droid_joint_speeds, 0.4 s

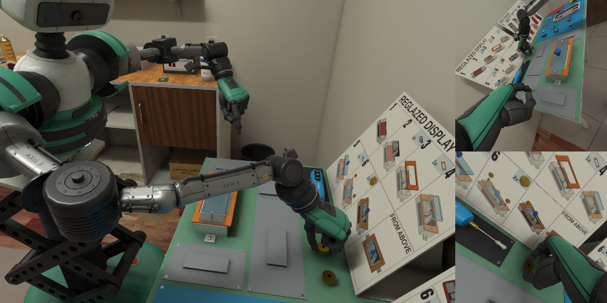R joints 89 30 -78 63 55 -58 39, 736 -181 16, 1 0 -100, 100 -1 1, 9, tips 15 30 124, 15 65 125, 6 44 68, -10 40 60, -21 39 54. L joints 90 73 -69 122 89 -62 3, 482 185 119, 0 1 -100, -70 72 0, 0, tips 33 -78 95, 29 -110 121, 5 -40 64, -10 -38 59, -22 -38 54. Torso joints 170. Base. Camera 595 -656 513, -12 85 -51, 99 15 1

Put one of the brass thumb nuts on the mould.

[0.12, 0.03, -0.01, 0.05, 0.08, -0.10, -0.01, 1.00, 0.000, 0.000, 0.000, 0.000, 0.000, 0.000, 0.000, 0.000, -0.008, 0.000, 0.002, -0.004, -0.001, 0.002, -0.003, 0.00, 0.00, 0.00, 0.00, 0.00, 0.00, 0.00, 1.00, 0.000, 0.000, 0.000, 0.000, 0.000, 0.000, 0.000, 0.000, 0.000, 0.000, 0.000, 0.000, 0.000, 0.000, 0.000, -0.001, 0.000, 0.000, 0.000]
